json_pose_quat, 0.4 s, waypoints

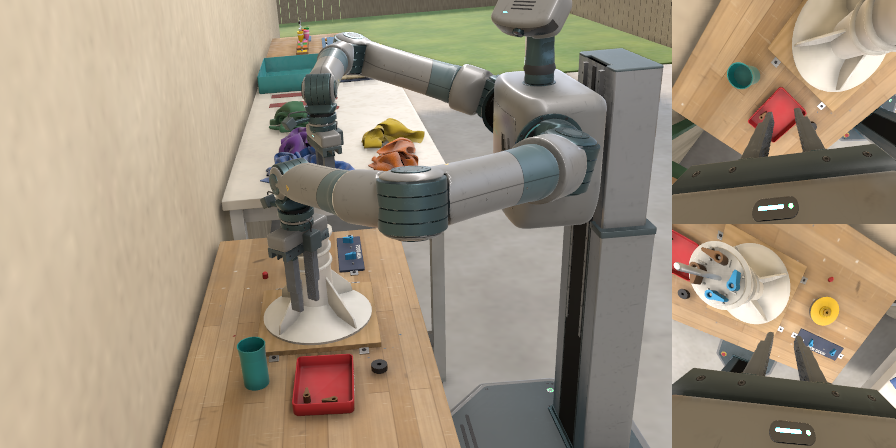R 527 -107 265, 0 0 -100, 30 -95 0, 39. L 585 247 181, 0 0 -100, -63 -78 0, 39. Base. Camera 496 1434 869, 1 -91 -41, -100 2 -8
{"right": {"position": [0.527, -0.107, 0.265], "rotation": [0.000, -0.988, -0.152, -0.002], "gripper": 0.039}, "left": {"position": [0.585, 0.247, 0.181], "rotation": [0.001, -0.943, 0.333, -0.001], "gripper": 0.039}, "base": [0.000, 0.000, 0.000]}

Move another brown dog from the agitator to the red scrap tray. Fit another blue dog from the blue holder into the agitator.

{"right": {"position": [0.512, -0.212, 0.189], "rotation": [0.000, -0.928, -0.373, -0.001]}, "left": {"position": [0.577, 0.166, 0.270], "rotation": [0.001, -0.797, 0.604, 0.000]}}
